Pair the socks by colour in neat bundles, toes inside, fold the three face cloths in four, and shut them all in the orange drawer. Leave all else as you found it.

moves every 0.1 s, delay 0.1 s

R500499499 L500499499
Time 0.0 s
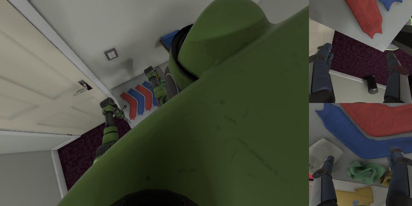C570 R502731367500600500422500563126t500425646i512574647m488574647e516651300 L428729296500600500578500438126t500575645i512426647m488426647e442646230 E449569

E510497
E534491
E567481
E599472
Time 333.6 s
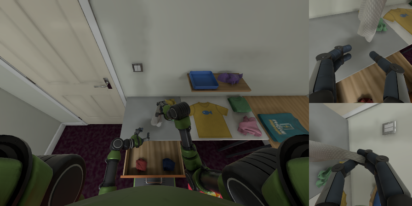C555 R507647352457545579488411544000t500501642i512501646m488497644e552657250 L479695320540558572588499452042t500530645i512471647m488471647e444647204 E500555

R502500500510483486500
R501500500510483486500
R501500500509484486500
R501499500509484487500
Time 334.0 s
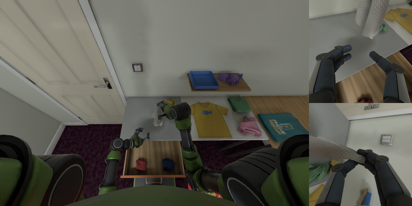C555 R507647352450543575469410532000t500502642i512501646m488497644e552657249 L479695320540558572588499452042t500530645i512471647m488471647e444647204 E500555

R502499500509485488500
R501499500507488490500
R501499499505491492500
hold
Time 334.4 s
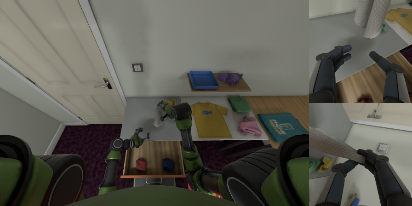C555 R507647352444544570453413517000t500502642i512500646m488497644e552657249 L479695320540558572588499452042t500530645i512471647m488471647e445647204 E500555

hold
hold
R500500499501500500500
hold
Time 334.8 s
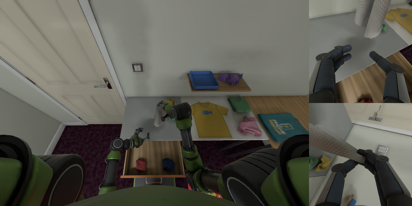C555 R507647352443544569451414515000t500502642i512500646m488497644e552657249 L479695320540558572588499452042t500530645i512471647m488471647e444647204 E500555

hold
hold
hold
hold
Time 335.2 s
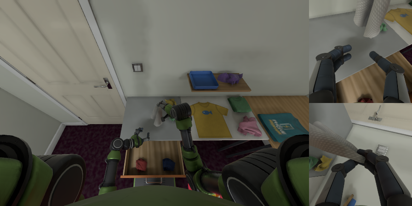C555 R507647352443544570451414514000t500502642i512500646m488497644e553657249 L479695320540558572588499452042t500530645i512471647m488471647e444647204 E500555

hold
hold
hold
hold
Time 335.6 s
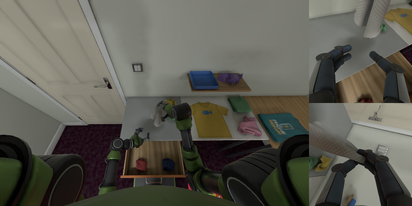C555 R507647352443544570451414515000t500502642i512500646m488497644e553657249 L479695320540558572588499452042t500530645i512471647m488471647e444647204 E500555

hold
hold
hold
hold
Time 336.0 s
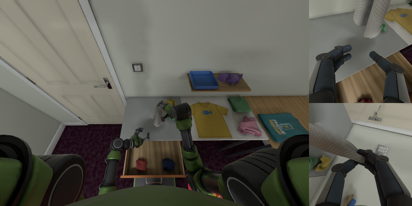C555 R507647352443544570451414515000t500502642i512500646m488497644e553657249 L479695320540558572588499452042t500530645i512471647m488471647e444647204 E500555

hold
hold
hold
hold
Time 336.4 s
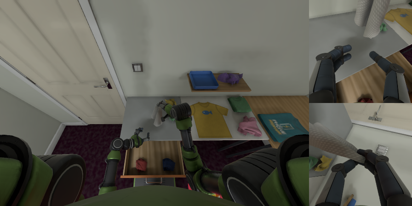C555 R507647352443544570451414515000t500502642i512500646m488497644e553657249 L479695320540558572588499452042t500530645i512471647m488471647e444647204 E500555

hold
hold
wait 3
R500499500501499497500
R500499500501498494500
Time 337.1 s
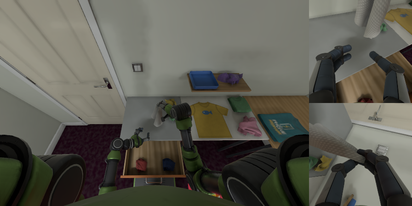C555 R507647352443544570451414515000t500502642i512500646m488497644e553657249 L479695320540558572588499452042t500530645i512471647m488471647e444647204 E500555

R500499500503498489500
R500499500504497484500
R499500500505497481500
R499499500505496479500
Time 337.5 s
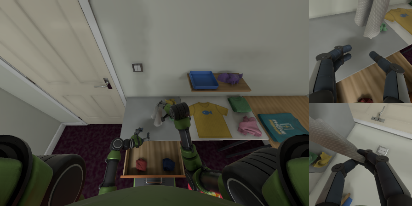C555 R507647352448549570440421510000t500502642i512500646m488497644e551657251 L479695320540558572588499452042t500530645i512471647m488471647e444647204 E500555

R499499500506496478500
R499499500506496477500
R499500500506496477500
R499500500506496477500
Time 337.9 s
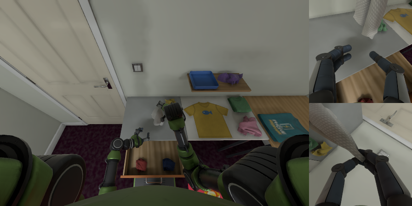C555 R507647352457556571422437503000t500502642i512500646m488497644e550657253 L479695320540558572588499452042t500530645i512471647m488471647e445647204 E500555

R499500500506496477500
R499499500506496477500
R499499500505495477500
R500499501503494478500
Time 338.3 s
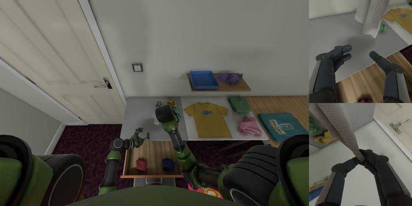C555 R507647353468560573410456496000t500502642i512500646m488497644e548657254 L479695320540558572588499452042t500530645i512471647m488471647e445647204 E500555

R500500501501493478500t500523484
R500500501499492478500
R500500501497491478500
R499500501497491478500
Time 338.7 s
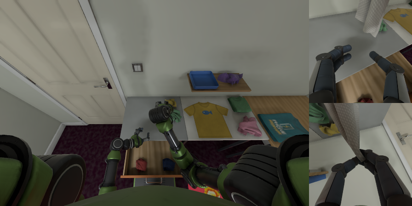C555 R507647353478566572403480488000t500502642i512500646m488497644e546656255 L479695320540558572588499452042t500530645i512471647m488471647e445647204 E500555

R499500501497491478500
R499500501497491478500
R500499501497492479500
R500500501497492480500
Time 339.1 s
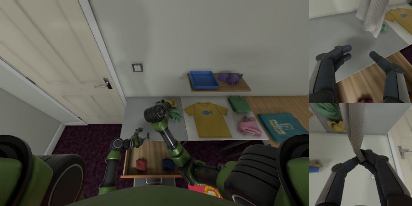C555 R507648354489573567403507477000t500502642i512500646m488497644e543656258 L479695320540558572588499452042t500530645i512471647m488471647e445647204 E500555

R500500501497493484500
R500500501498495488500
hold
hold
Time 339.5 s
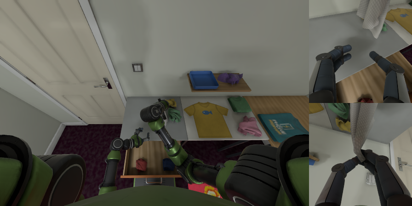C555 R507648354497576565407522471000t500502642i512500646m488497644e542655259 L479695320540558572588499452042t500530645i512471647m488471647e445647204 E500555

hold
hold
hold
hold
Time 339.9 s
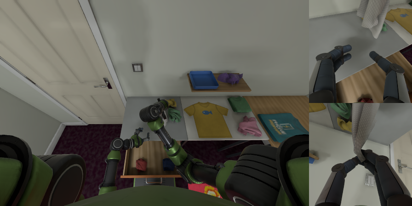C555 R507648355499576565408524470000t500502642i512500646m488497644e541655260 L479695320540558572588499452042t500530645i512471647m488471647e445647204 E500555

hold
hold
hold
hold
hold
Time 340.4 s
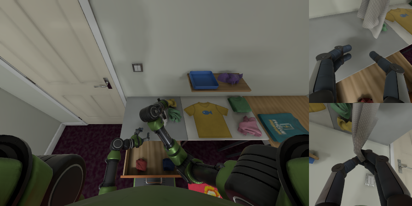C555 R507648355499576565408524470000t500502642i512500646m488497644e541655260 L479695320540558572588499452042t500530645i512471647m488471647e445647204 E500555

hold
hold
hold
hold
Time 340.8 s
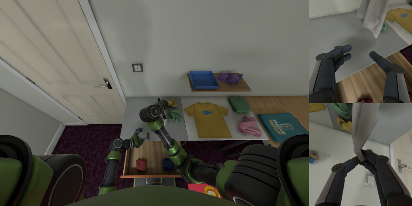C555 R507648355499576565408524470000t500502642i512500646m488497644e541655260 L479695320540558572588499452042t500530645i512471647m488471647e445647204 E500555

hold
hold
hold
hold
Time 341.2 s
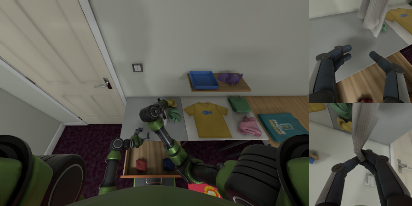C555 R507648355499576565408524470000t500502642i512500646m488497644e541655260 L479695320540558572588499452042t500530645i512471647m488471647e445647204 E500555

hold
hold
L500499504501503500500t500499500i500502500m500502500
L500498510501505500500t500490500i500506500m500510500
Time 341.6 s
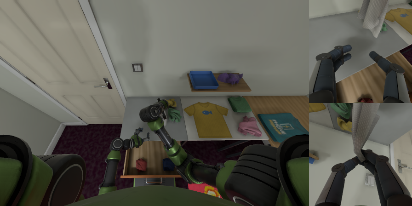C555 R507648355499576565408524470000t500502642i512500646m488497644e541655260 L479695320540557572588499452042t500530645i512471647m488471647e445647204 E500555

L500497518502509499500
L500496525503513498500t500495500i500506500m500505500
L500495529503516498500t500496500i500506500m500504500
L500494533503518498500t500497499i500503499m500502499
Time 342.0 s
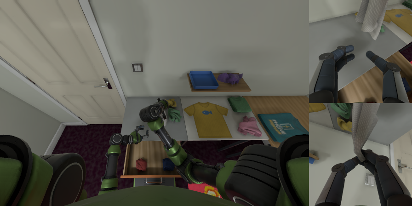C555 R507648355499576565408524470000t500502642i512500646m488497644e541655260 L479694326548555568582500443027t500522645i512477647m488479647e446650211 E500555

L501494534503519498500t500490497i500507498m500508498
L502495535503519498500t500497499i500503499m500503499
L505496534503518498500t500493497i500507498m500506498
L509497534503518498500t500504502i500499501m500497501
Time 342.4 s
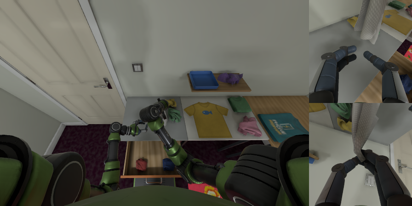C555 R507648355499576565408524470000t500502642i512500646m488497644e541655259 L480693338564551557567500425015t500516644i512483645m488484645e445656234 E500555

L514499532502517498500
L518500532502517498500
L519501530501516498500
L519501527501515498500
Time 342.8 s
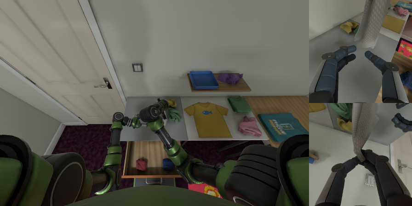C555 R507648354499576565408524470000t500502642i512500646m488497644e541655259 L484693347574548546553501415020t500519645i512482646m488481646e443657248 E500555

L517501522501512499500t500501500
L514501517501508499500
L509500510500505500500
hold
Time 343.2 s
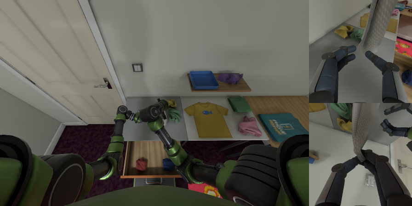C555 R507648354499576564408524470000t500502642i512500646m488497644e541655259 L490693354580547537541501409022t500520646i512482646m488481646e442655263 E500555

L502499501
hold
hold
hold
hold
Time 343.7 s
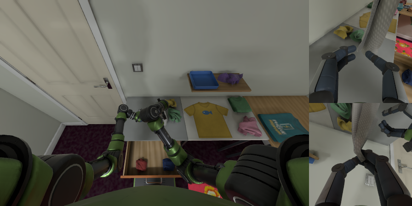C555 R507648354499576565408524470000t500502642i512500646m488497644e541655259 L490693355581547536540500408022t500520646i512482646m488481646e442655266 E500555

hold
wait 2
L503501500
L505502501
L509503502
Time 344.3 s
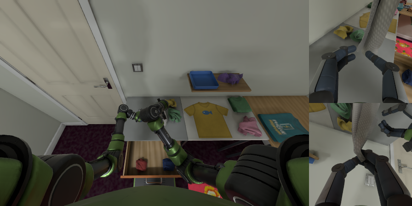C555 R507648354499576565408524470000t500502642i512500646m488497644e541655259 L491694355581547536540500408022t500520646i512482646m488481646e442655266 E500555

L511503503
L513504502
L513504502500499500500
L512503501
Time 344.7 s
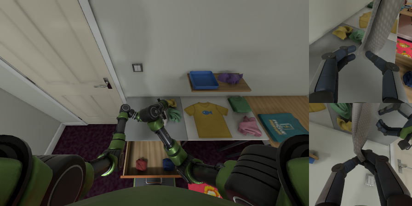C555 R507648354499576565408524470000t500502642i512500646m488497644e541655259 L494695357581547536540500409022t500520646i512482646m488481646e443654267 E500555

L510502500
L506501500
hold
hold
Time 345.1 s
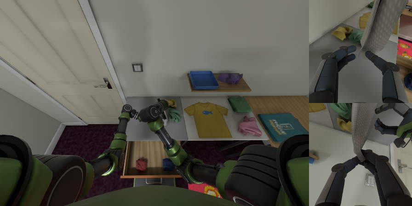C555 R507648354499576565408524470000t500502642i512500646m488497644e541655259 L497696357580547536541500409022t500520646i512482646m488481646e443654268 E500555

hold
hold
hold
L501499498
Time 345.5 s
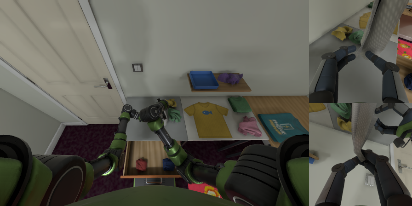C555 R507648354499576565408524470000t500502642i512500646m488497644e541655259 L497696357580547536541500409022t500520646i512482646m488481646e443654268 E500555

hold
L501499498
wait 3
L501500499t500495500i500505500m500504500
L502500500500501499500
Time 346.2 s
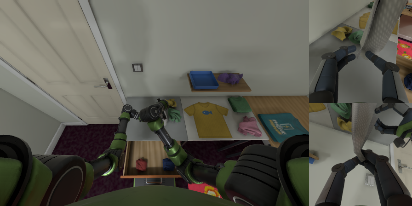C555 R507648354499576565408524470000t500502642i512500646m488497644e541655259 L497696357580547536541500409022t500520646i512482646m488481646e443654268 E500555

Lt500495500m500504500
Lt500495500i500505500m500504500
L501499499500500500500t500495500i500505500m500504500
L501499499t500495500i500505500m500504500
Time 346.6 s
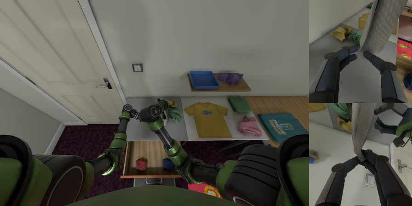C555 R507648354499576565408524470000t500502642i512500646m488497644e541655259 L497696357581546536540500408010t500514646i512487647m488486646e443654268 E500555

Lt500495500i500505500m500504500
Lt500495500i500505500m500504500
Lt500495500i500505500m500504500
Lt500495500i500505500m500505500
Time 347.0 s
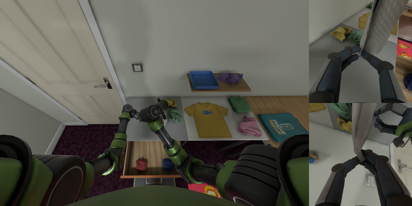C555 R507648354499576565408524470000t500502642i512500646m488497644e541655259 L498696357581547536540500409000t500508646i512493647m488490646e443654268 E500555

Lt500495500i500505500m500505500
Lt500495500i500506500m500505500
Lm500505500
Lt500497499m500506500
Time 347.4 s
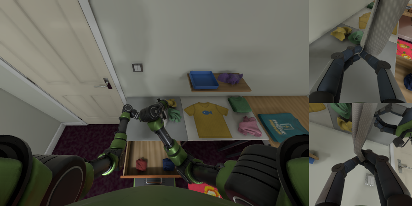C555 R507648354499576565408524470000t500502642i512500646m488497644e541655259 L498696357581547536540500409000t500506647i512495648m488494647e443654268 E500555

Lt500490495i500509496m500506497
Lt500478488i500518491m500515492
Lt500469480i500526485m500522487
Lt500467477i500528483m500524486
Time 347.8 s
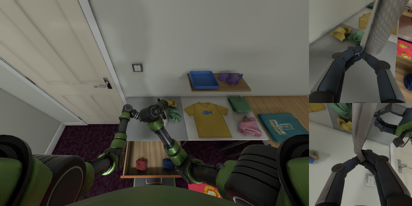C555 R507648354499576565408524470000t500502642i512500646m488497644e541655259 L498696357581547536540500409000t500504646i512496648m488496647e443654268 E500555

hold
hold
hold
hold
hold
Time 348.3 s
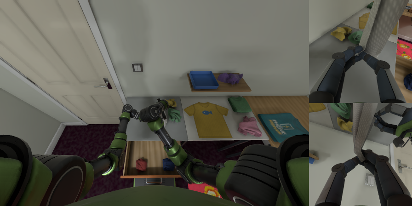C555 R507648354499576565408524470000t500502642i512500646m488497644e541655259 L498696357581547536540500409000t500503646i512496648m488498646e443654268 E500555

hold
hold
hold
hold
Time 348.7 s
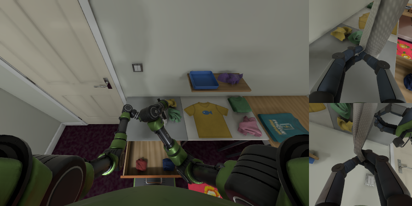C555 R507648354499576565408524470000t500502642i512500646m488497644e541655259 L498696357581547536541500409000t500503646i512496648m488498646e443654268 E500555

hold
R502500502499499499500 L496497503501499502500
R503500507499498499500 L490495506502499505500
R505501512498496499500 L484491511504498509500
R506501516497495499500 L480489515506497513500
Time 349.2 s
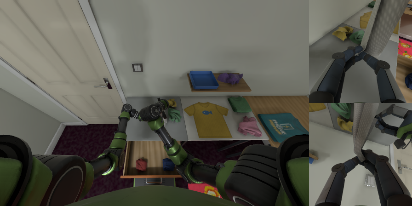C555 R508648356498577564409524468000t500502642i512500646m488497644e541655260 L495695359578550537541503409000t500503646i512496648m488498646e443654269 E500555

R507502520497494498500 L477486518508496515500
R508503522497494498500 L474485520509496517500
R507505523496493498500 L473483521509495518500
R507506524496493498500 L473482521509495518500
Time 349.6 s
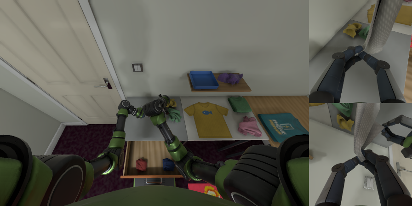C555 R510650363495580560412525460000t500502642i512500646m488497644e541654263 L487691365567559545543519412000t500503646i512496648m488498646e443654269 E500555

R506507524496493498500 L474480521509495518500
R505507524496493498500 L475480521509495518500
R504508524497493498500 L476479521509495519500t500470479
R504509525497493498500 L477478521509495519500
